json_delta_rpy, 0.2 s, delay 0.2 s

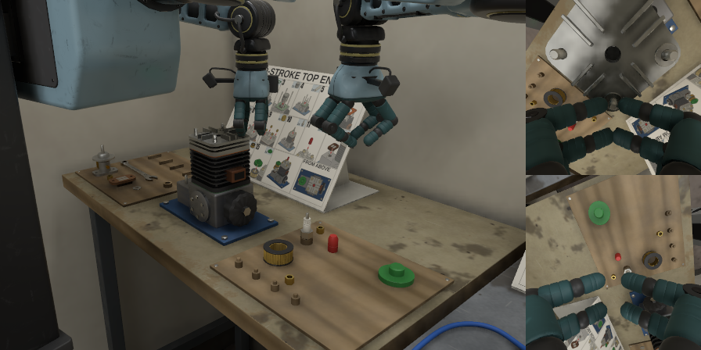R 382 -234 195, 0 1 -100, -87 50 0, 14, tips 19 -15 109, 19 15 109, -19 15 109, -19 -15 109. L 405 -8 166, -1 0 -100, 84 54 -1, 9, tips 19 12 110, 19 -13 110, -19 -7 107, -19 6 108. Base. Camera -278 -561 412, 74 57 -34, 61 -79 0

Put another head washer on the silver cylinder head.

{"left": {"grip": 0.10, "thumb": {"thumb_x": 0.0, "thumb_y": 4.0, "thumb_z": 1.5}, "index": {"index_x": 0.0, "index_y": -5.5, "index_z": 2.0}, "middle": {"middle_x": 0.0, "middle_y": -3.6, "middle_z": 0.5}, "ring": {"ring_x": 0.0, "ring_y": 3.4, "ring_z": 0.7}}}
